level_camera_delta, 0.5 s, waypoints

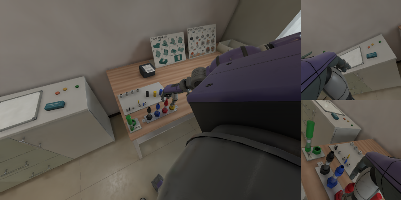R 100 455 365, -5 100 -8, -84 0 54, 23, tips 15 21 125, 15 73 126, 6 44 74, -10 40 66. L -468 132 17, 0 100 0, 71 0 -71, 96, tips 15 12 123, 21 -106 124, 4 -106 125, -13 -107 122. Base. Head -45 50. Camera 577, 0 77 64, 100 0 0

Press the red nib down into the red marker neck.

R501504500500500500501t500500500i500500500m500500500r500500499 L500500500 B500500500
